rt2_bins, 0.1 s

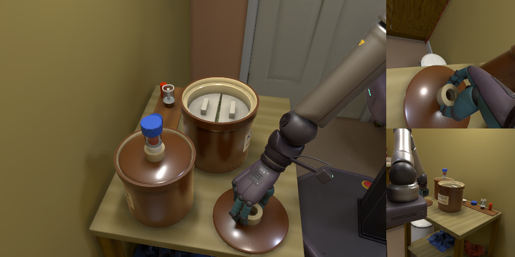R 378 444 29, 0 0 -100, 58 82 0, 43, tips 15 16 124, 24 74 125, 6 75 125, -10 40 62, -21 40 55. Base. Camera 370 867 670, 25 -69 -68, -94 -34 0

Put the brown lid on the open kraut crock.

0 128 127 142 127 128 130 180 128 128 128 128 128 128 128 128 128 128 128 127 128 128 127 128 128 128
